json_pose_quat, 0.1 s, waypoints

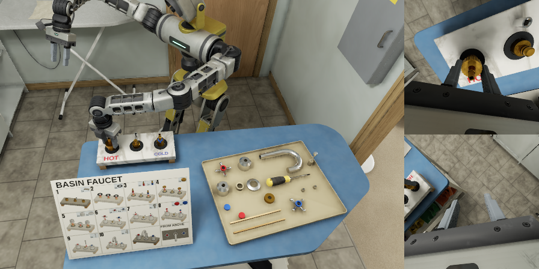R 498 -318 296, 46 12 -88, 24 -97 0, 52. L 565 25 97, 0 0 -100, -27 96 0, 39. Base. Camera 922 748 1040, -52 -38 -76, -63 77 5
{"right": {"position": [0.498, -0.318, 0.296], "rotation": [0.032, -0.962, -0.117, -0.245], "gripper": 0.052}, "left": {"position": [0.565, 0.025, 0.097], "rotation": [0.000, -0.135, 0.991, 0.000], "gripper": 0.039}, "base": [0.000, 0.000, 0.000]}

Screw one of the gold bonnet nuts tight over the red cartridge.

{"right": {"position": [0.498, -0.319, 0.297], "rotation": [0.033, -0.961, -0.122, -0.245]}, "left": {"position": [0.564, 0.024, 0.098], "rotation": [0.000, -0.139, 0.990, 0.000], "gripper": 0.051}}
